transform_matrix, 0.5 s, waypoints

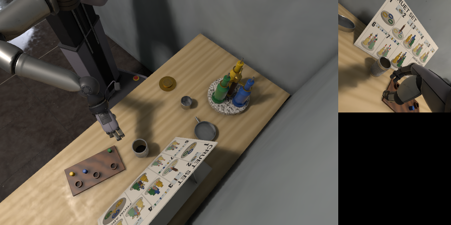R 351 -478 106, 10 0 -99, 70 -71 8, 31, tips 13 17 104, 20 61 105, 6 61 105, -8 34 55. Base. Camera 614 -680 873, -13 40 -91, 95 32 0
matrix: 0.706 0.701 0.105 0.351 0.705 -0.709 -0.002 -0.478 0.073 0.075 -0.994 0.106; gripper: 0.031; thumb: 0.013 0.017 0.104; index: 0.020 0.061 0.105; middle: 0.006 0.061 0.105; ring: -0.008 0.034 0.055
base: 0.000 0.000 0.000

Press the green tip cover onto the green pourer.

matrix: 0.788 0.609 0.092 0.319 0.613 -0.789 -0.037 -0.541 0.050 0.085 -0.995 0.059; index: 0.020 0.062 0.105
